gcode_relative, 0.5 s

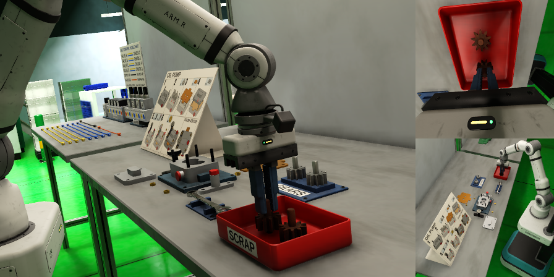R 556 -246 53, -1 0 -100, -96 -26 1, 11. Camera 355 -971 301, 16 97 -17, 97 -18 -13

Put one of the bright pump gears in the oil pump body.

G91 G1 X0.3 Y0.0 Z16.2 A0.0 B0.0 C0.0 S25.9
